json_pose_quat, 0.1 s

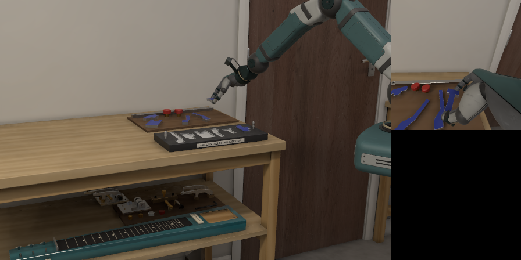R 769 -115 89, 50 39 -77, 62 -79 0, 37, tips 15 11 124, 15 81 125, 6 45 63. Base. Camera -221 1399 454, 56 -79 -26, -81 -58 1
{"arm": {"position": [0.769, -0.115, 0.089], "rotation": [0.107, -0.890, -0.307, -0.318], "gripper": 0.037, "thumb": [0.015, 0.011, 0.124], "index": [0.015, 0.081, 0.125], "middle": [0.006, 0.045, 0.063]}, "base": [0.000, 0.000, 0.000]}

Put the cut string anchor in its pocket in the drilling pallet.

{"arm": {"position": [0.731, -0.072, 0.089], "rotation": [0.118, -0.884, -0.329, -0.310], "gripper": 0.021, "thumb": [0.016, 0.028, 0.122], "index": [0.016, 0.065, 0.123]}}
